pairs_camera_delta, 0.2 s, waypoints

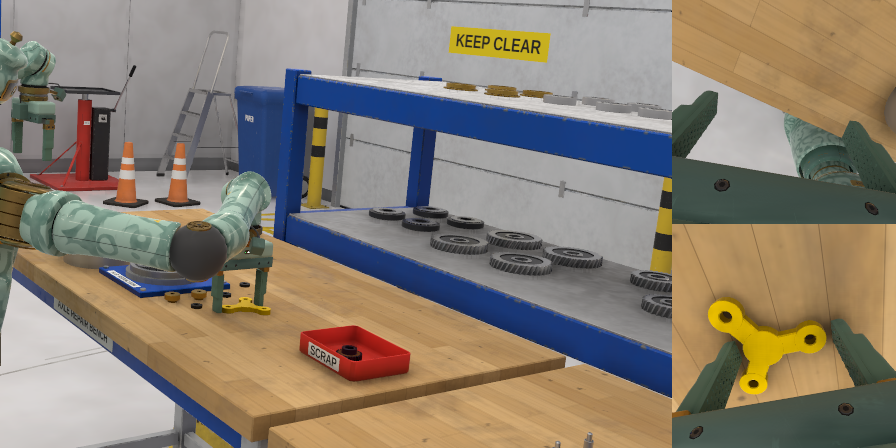R -185 151 1845, -9 98 19, -80 4 -59, 80. L -708 -168 2269, -9 98 20, 76 20 -62, 110. Base. Camera 537, 9 -98 -19

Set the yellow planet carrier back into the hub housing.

R: position x=+0 y=+0 z=-1 grip=-40 | L: position x=+0 y=+0 z=+0 | base forward=+0 left=+0 turn_left=+0.0
